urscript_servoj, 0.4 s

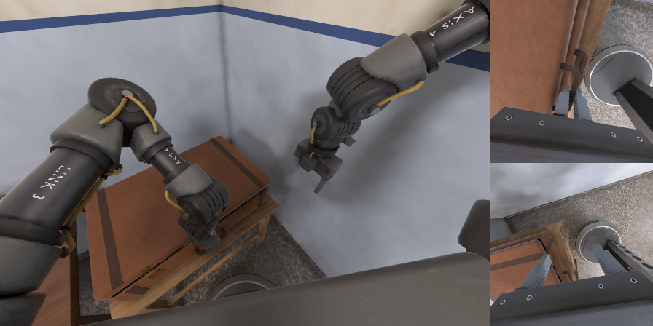R joints 138 25 -146 136 -40 12 69, 394 -247 337, 0 1 -100, -90 -43 0, 81. L joints 98 -8 -127 132 -65 -22 165, 329 90 161, 16 8 -98, -85 -49 -17, 10. Torso joints 719. Base. Head -9 49. Camera 128 -12 752, 65 -10 -75, -15 -99 0
servoj([2.4076, 0.4395, -2.5423, 2.3658, -0.7032, 0.2079, 1.2000]) # right
rq_move(68) # right
servoj([1.7047, -0.1448, -2.2214, 2.3019, -1.1335, -0.3794, 2.8795]) # left
rq_move(232) # left
set_torso([0.719])
set_base([0.000, 0.000, 0.0000])
set_head([-0.1502, 0.8512])

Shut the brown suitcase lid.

servoj([2.4079, 0.4395, -2.5422, 2.3672, -0.7031, 0.2068, 1.2010]) # right
servoj([1.6848, -0.1482, -2.2305, 2.2829, -1.1331, -0.3809, 2.8579]) # left
rq_move(239) # left
set_base([0.000, 0.000, -0.0002])
